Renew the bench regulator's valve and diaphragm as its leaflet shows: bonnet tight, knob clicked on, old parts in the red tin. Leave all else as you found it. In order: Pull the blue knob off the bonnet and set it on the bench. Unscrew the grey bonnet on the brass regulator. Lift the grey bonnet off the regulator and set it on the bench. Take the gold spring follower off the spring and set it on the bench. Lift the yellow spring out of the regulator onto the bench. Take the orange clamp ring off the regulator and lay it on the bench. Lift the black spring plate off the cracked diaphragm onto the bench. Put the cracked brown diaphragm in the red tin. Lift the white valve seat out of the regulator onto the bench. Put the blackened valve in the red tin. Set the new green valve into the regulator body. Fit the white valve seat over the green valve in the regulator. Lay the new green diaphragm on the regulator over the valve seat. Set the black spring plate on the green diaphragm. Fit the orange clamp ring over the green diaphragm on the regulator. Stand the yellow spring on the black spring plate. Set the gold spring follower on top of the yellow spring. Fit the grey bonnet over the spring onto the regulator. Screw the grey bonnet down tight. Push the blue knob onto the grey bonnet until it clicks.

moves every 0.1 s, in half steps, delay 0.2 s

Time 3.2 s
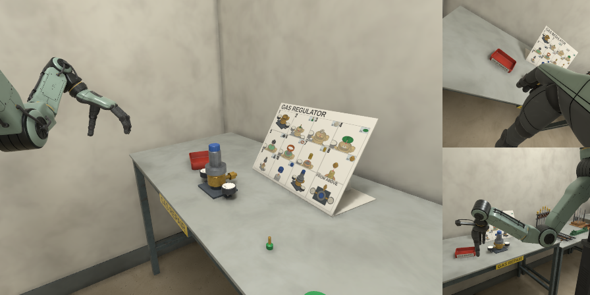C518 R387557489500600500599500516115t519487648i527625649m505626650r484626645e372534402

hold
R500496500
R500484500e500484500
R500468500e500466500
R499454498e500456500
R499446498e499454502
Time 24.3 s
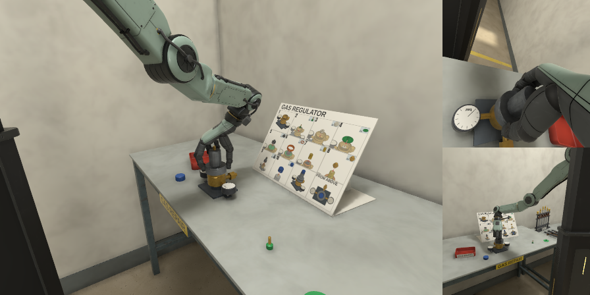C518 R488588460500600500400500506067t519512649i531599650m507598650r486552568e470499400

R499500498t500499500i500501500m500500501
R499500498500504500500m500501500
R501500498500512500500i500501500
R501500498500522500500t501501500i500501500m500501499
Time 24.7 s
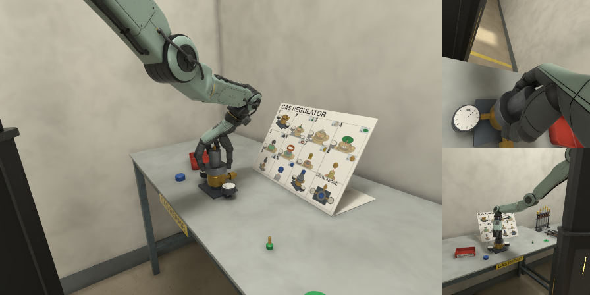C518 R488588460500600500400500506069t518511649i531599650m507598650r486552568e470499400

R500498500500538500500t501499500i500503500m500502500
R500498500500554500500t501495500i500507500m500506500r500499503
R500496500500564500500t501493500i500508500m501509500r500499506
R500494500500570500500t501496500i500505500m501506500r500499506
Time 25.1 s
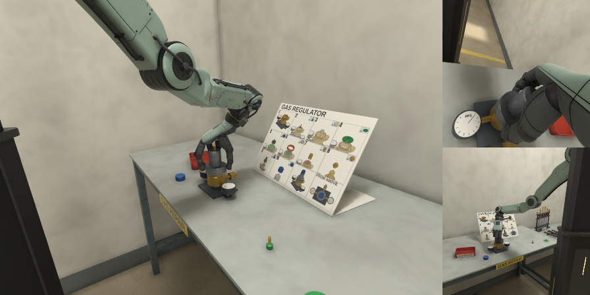C518 R488588460500600500403500523073t518509648i531601650m507601650r486552568e468504394

R500492500502576499500t501501500i499500500m500501500r500499506
R500492500501580498500m500498500r500498505
R500492500500580500500i500497500m500497500r500498505
R500490500502578499500t500502500
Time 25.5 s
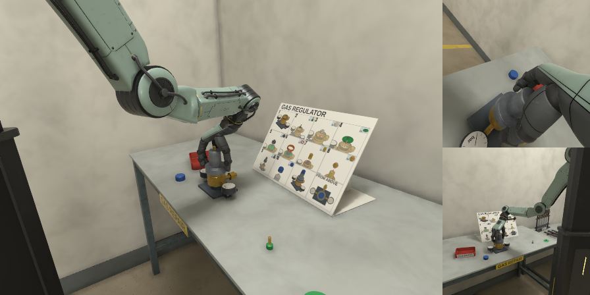C518 R488587460500600499423500563086t519504648i531608650m508609650r486551574e458516379

R502488499501574498500
R500488500499568498500
R500490500500562500500
R500492500501560498500
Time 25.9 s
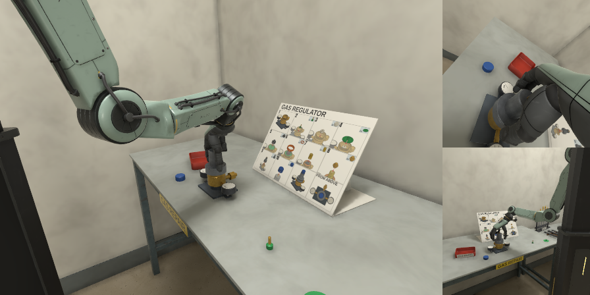C518 R488584460500600500479500598080t520507648i531606650m508606650r486548579e445523366

R500490500501556498500
R500490500500552500500
R501492502500550500500
R500496500499548498500
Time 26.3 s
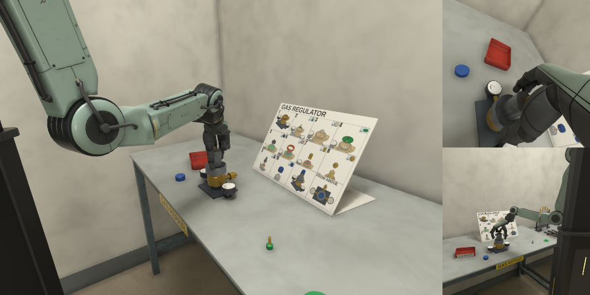C518 R488582460500600500520500598080t520507648i531606650m508606650r486548579e437525358

R500498500499548498500
R500498500500548500500
R500500500500550500500
R500500500500552500500
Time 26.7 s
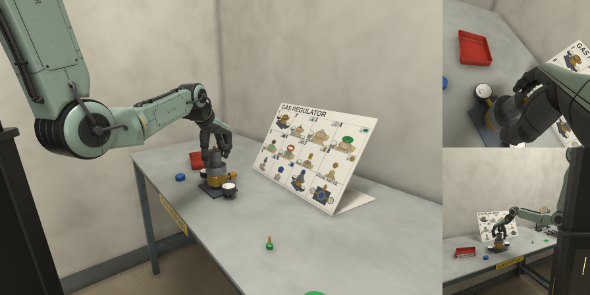C518 R489581460500600500558500581080t520507648i531606650m508606650r486548579e433526357

R500500500500554500500
R501500502500556500500
R498500501498562501500
R498500501498568501500
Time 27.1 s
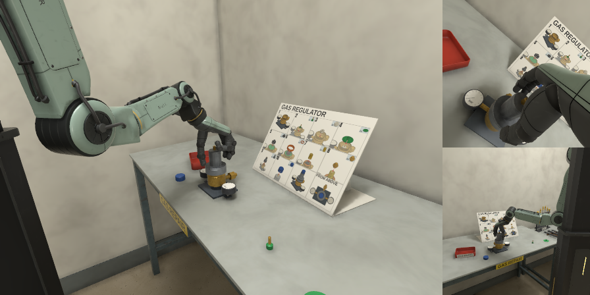C518 R489581459500600501585500552080t520507648i531606650m508606650r486548579e433525360

R500500500498572501500
R500500500498576501500
R498500501498578501500
R498502501498580501500
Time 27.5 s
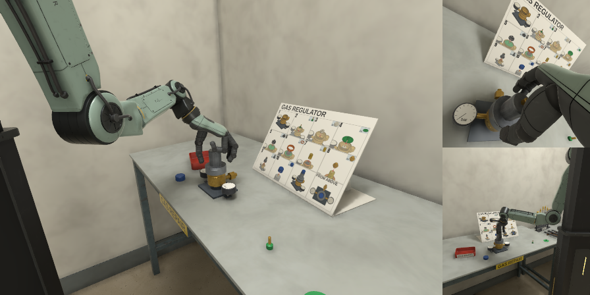C518 R489581459500600501600500504080t520507648i531606650m508606650r486548579e434523371

R500500500498582501500
R500500500499582502500
R500500500499582502500
R500500500499582502500
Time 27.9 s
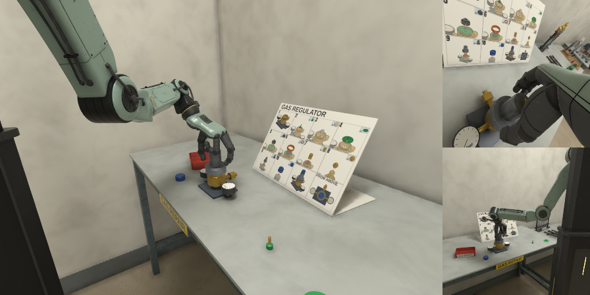C518 R488581459501600501584500446080t520507648i531606650m508606650r486548579e438516389

R500498500499578502500
R499498498499574504500
R498498499499564504500
R500498500499552502500
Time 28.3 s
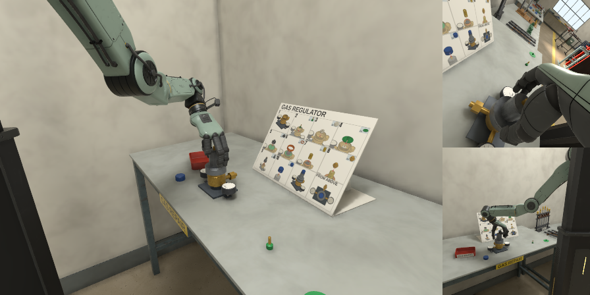C518 R489581459502600500538500408080t520507648i531605650m508606650r486548579e446504406

R500500500501532502500
hold
hold
Rt500501500m500499500
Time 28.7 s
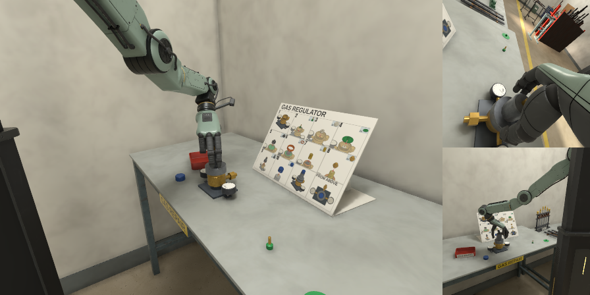C518 R488581459501600500500500400080t520507648i531605650m508606650r486548579e454493415

Rt500505500i500496500m500496500
Rt500508500i500493500m500492500
Rt500510500i500490500m500490500
Rt500511500i500490500m500489500
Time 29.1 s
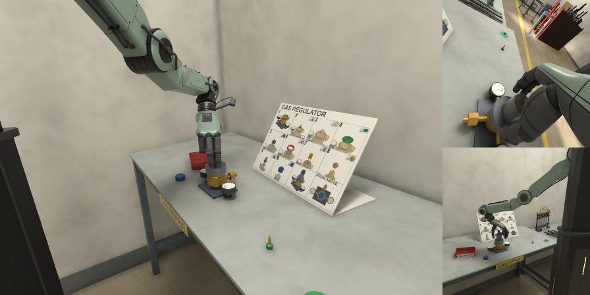C518 R488581459500600500500500400077t520508648i531605650m508604650r486548579e454494415

Rt500510500i500489500m500489500
Rt500509500i500489500m500489500
Rt500509500i500489500m500490500
Rt500509500i500489500m500490500
